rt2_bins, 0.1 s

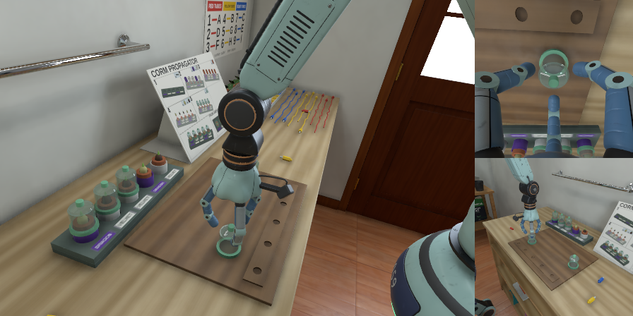R 406 33 74, -1 0 -100, 46 89 0, 56, tips 0 -36 146, 31 18 147, -31 18 147. Base. Camera 279 454 481, 26 -83 -49, -93 -35 11

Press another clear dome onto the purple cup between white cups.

0 128 129 124 128 128 128 156 128 128 128 128 128 128 128 128 128 128 128 128
